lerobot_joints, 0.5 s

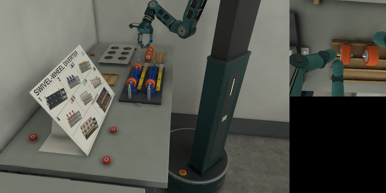R joints -7 9 107 46 -111 99, 415 123 111, 7 6 -100, 28 -96 -4, 44, tips 0 -12 152, 58 34 153, -11 6 153. Torso joints 811. Base. Camera -655 1026 632, 64 -54 -55, -65 -76 1
{"j1.pos": -7.1, "j2.pos": 9.4, "j3.pos": 106.8, "j4.pos": 46.3, "j5.pos": -111.3, "j6.pos": 98.9, "grip.pos": 30, "thumb_x.pos": 0.0, "thumb_y.pos": -12.1, "thumb_z.pos": 152.3, "index_x.pos": 58.3, "index_y.pos": 33.6, "index_z.pos": 152.6, "middle_x.pos": -10.6, "middle_y.pos": 6.1, "middle_z.pos": 152.6, "t1.pos": 810.5, "forward.pos": 0.0, "left.pos": 0.0, "turn_left.pos": 0.0}

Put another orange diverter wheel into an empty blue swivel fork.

{"j1.pos": -6.0, "j2.pos": 12.4, "j3.pos": 97.2, "j4.pos": 42.8, "j5.pos": -109.0, "j6.pos": 98.0, "grip.pos": 30, "thumb_x.pos": 0.0, "thumb_y.pos": -12.2, "thumb_z.pos": 151.8, "index_x.pos": 58.3, "index_y.pos": 33.2, "index_z.pos": 152.6, "middle_x.pos": -11.0, "middle_y.pos": 5.6, "middle_z.pos": 152.6, "t1.pos": 810.5, "forward.pos": 0.0, "left.pos": 0.0, "turn_left.pos": 0.0}
